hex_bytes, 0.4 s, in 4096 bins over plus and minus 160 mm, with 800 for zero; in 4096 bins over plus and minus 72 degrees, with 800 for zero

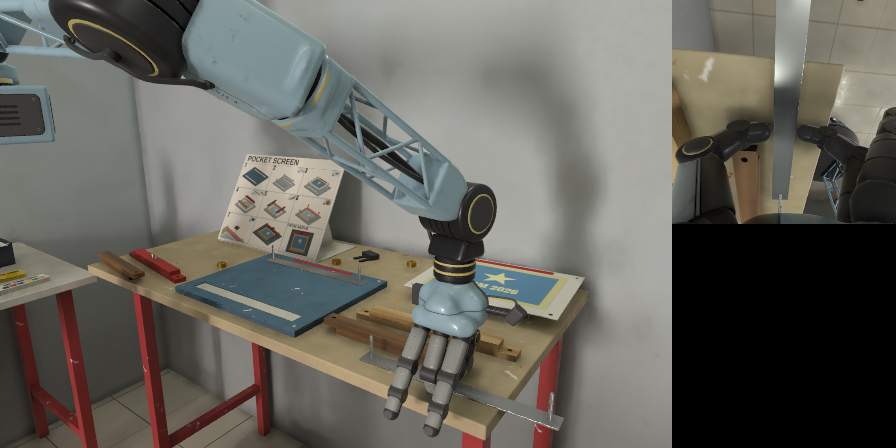R 166 430 668, 0 100 0, -60 0 -80, 31, tips 0 -28 158, 30 125 157, 0 25 160, -30 125 157. Camera 433, -1 25 97, 100 2 0

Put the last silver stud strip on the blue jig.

800801800800800800DA8800829804800800800800805801800800800
